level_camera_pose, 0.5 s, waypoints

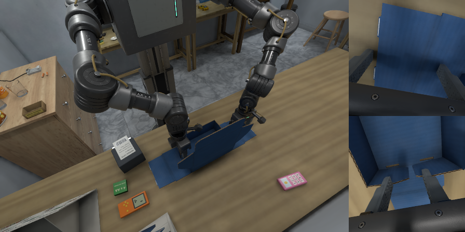R -45 679 375, 1 100 -1, 47 -1 -88, 51. L 258 746 526, -4 100 -2, -89 -4 -45, 110. Base. Camera 762, -9 76 65, 99 11 0
R489670344501600499547499412051 L565687381496600498411496455110 B500500500

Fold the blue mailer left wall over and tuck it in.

R488673345500600500547500412053 L562687380
